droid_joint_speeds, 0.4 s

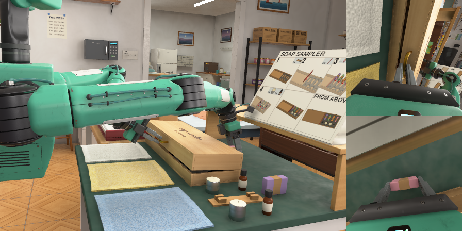R joints 97 0 -105 48 -90 74 -119, 800 15 54, 30 -5 -95, -18 -98 0, 75. L joints 98 35 -111 140 25 -94 21, 515 115 86, 86 -1 -51, 51 0 86, 9. Torso joints 454. Base. Camera 153 -957 379, 36 92 -17, 93 -36 5

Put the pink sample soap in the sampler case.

[0.13, 0.27, 0.02, 0.37, 0.01, 0.06, 0.09, 0.37, 0.00, 0.00, 0.00, 0.00, 0.00, 0.00, 0.00, 0.95, 0.000, 0.000, 0.000, 0.000]
